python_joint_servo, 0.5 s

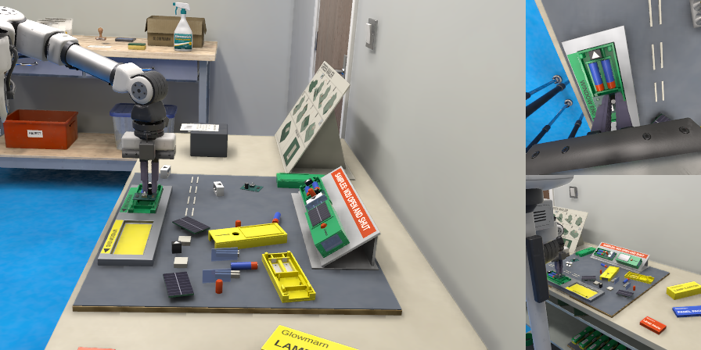R joints -107 102 100 133 87 75 -115, 501 236 883, 0 0 -100, 100 0 0, 9. Torso joints 648. Base. Camera 671 -965 1346, 6 94 -33, 100 -5 5
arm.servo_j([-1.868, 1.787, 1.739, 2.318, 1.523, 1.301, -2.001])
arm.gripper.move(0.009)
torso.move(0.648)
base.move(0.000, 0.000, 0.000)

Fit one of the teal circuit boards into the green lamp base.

arm.servo_j([-1.858, 1.779, 1.765, 2.319, 1.554, 1.292, -1.998])
arm.gripper.move(0.007)
